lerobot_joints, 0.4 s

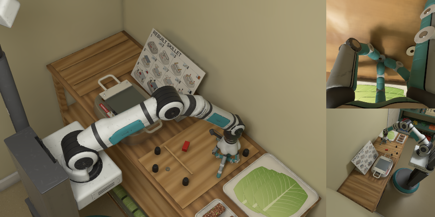R joints 19 61 73 0 46 25, 673 -210 12, 0 0 -100, 71 -70 0, 15, tips 0 -16 132, 105 -34 136, 9 12 132, -9 13 132, -105 -34 136. Torso joints 774. Base. Camera -269 -794 1556, 44 49 -75, 77 -64 4
{"j1.pos": 19.1, "j2.pos": 61.2, "j3.pos": 72.5, "j4.pos": 0.3, "j5.pos": 46.2, "j6.pos": 25.2, "grip.pos": 10, "thumb_x.pos": 0.0, "thumb_y.pos": -16.0, "thumb_z.pos": 132.0, "index_x.pos": 104.8, "index_y.pos": -33.8, "index_z.pos": 136.4, "middle_x.pos": 9.1, "middle_y.pos": 12.4, "middle_z.pos": 132.3, "ring_x.pos": -9.2, "ring_y.pos": 12.8, "ring_z.pos": 132.2, "little_x.pos": -104.8, "little_y.pos": -33.8, "little_z.pos": 136.4, "t1.pos": 773.9, "forward.pos": 0.0, "left.pos": 0.0, "turn_left.pos": 0.0}

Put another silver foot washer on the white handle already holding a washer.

{"j1.pos": 17.9, "j2.pos": 56.2, "j3.pos": 76.8, "j4.pos": 0.2, "j5.pos": 47.0, "j6.pos": 25.9, "grip.pos": 0, "thumb_x.pos": 0.0, "thumb_y.pos": -13.1, "thumb_z.pos": 129.9, "index_x.pos": 102.3, "index_y.pos": -32.9, "index_z.pos": 138.4, "middle_x.pos": 7.1, "middle_y.pos": 10.2, "middle_z.pos": 130.3, "ring_x.pos": -7.2, "ring_y.pos": 10.6, "ring_z.pos": 130.2, "little_x.pos": -101.5, "little_y.pos": -32.6, "little_z.pos": 139.1, "t1.pos": 774.0, "forward.pos": 0.0, "left.pos": -0.1, "turn_left.pos": 0.0}
